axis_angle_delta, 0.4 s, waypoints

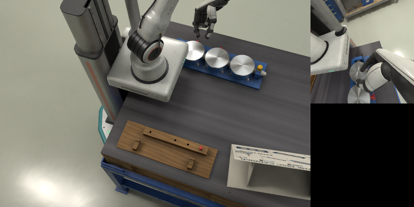R 223 273 294, 12 -78 -61, -87 22 -45, 17, tips 21 40 177, 22 94 178, 9 62 106, -14 57 94, -31 56 85. Base. Camera 505 -752 1748, -23 38 -90, 93 36 -9

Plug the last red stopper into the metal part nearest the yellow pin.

position: 2.9 -6.1 3.3; rotation: -0.67 -0.24 -0.70 25.4; thumb: 0.0 0.0 0.0; index: 0.0 0.0 0.0; middle: 0.0 0.0 0.0; ring: 0.0 0.0 0.0; little: 0.0 0.0 0.0
base: 0.0 0.0 0.0
